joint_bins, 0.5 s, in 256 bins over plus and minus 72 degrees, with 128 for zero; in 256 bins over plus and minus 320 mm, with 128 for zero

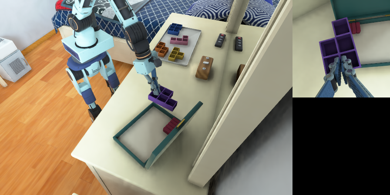R joints -9 33 -20 86 25 44 -32, 675 -25 150, 36 7 -93, 19 -98 0, 3. Torso joints 433. Base. Camera 1042 -460 765, -46 46 -76, 71 70 -1

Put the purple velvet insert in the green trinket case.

139 143 127 114 132 127 131 0 128 128 128 128
